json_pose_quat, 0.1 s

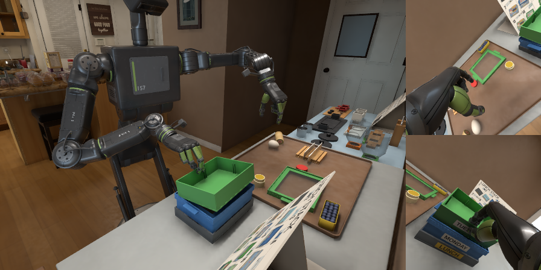R 469 -28 123, 53 9 -84, 82 17 54, 0, tips 15 40 124, 25 53 126, 7 53 125, -10 42 56, -22 41 51. L 445 350 218, -8 0 -100, -100 1 8, 45, tips 15 -6 125, 15 -88 126, 7 -44 74, -9 -40 66, -21 -39 59. Base. Camera 966 -382 512, -73 55 -40, 60 80 0
{"right": {"position": [0.469, -0.028, 0.123], "rotation": [0.187, 0.607, 0.743, 0.211], "gripper": 0.000, "thumb": [0.015, 0.040, 0.124], "index": [0.025, 0.053, 0.126], "middle": [0.007, 0.053, 0.125], "ring": [-0.010, 0.042, 0.056], "little": [-0.022, 0.041, 0.051]}, "left": {"position": [0.445, 0.350, 0.218], "rotation": [0.027, 0.702, -0.711, -0.028], "gripper": 0.045, "thumb": [0.015, -0.006, 0.125], "index": [0.015, -0.088, 0.126], "middle": [0.007, -0.044, 0.074], "ring": [-0.009, -0.040, 0.066], "little": [-0.021, -0.039, 0.059]}, "base": [0.000, 0.000, 0.000]}

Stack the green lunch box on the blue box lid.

{"right": {"position": [0.465, -0.029, 0.126], "rotation": [0.189, 0.607, 0.743, 0.211], "thumb": [0.017, 0.061, 0.115], "index": [0.022, 0.042, 0.122], "middle": [0.005, 0.041, 0.118], "ring": [-0.010, 0.042, 0.057], "little": [-0.021, 0.041, 0.052]}, "left": {"position": [0.446, 0.350, 0.217], "index": [0.014, -0.088, 0.126], "middle": [0.007, -0.044, 0.073], "ring": [-0.010, -0.040, 0.066], "little": [-0.021, -0.039, 0.060]}}
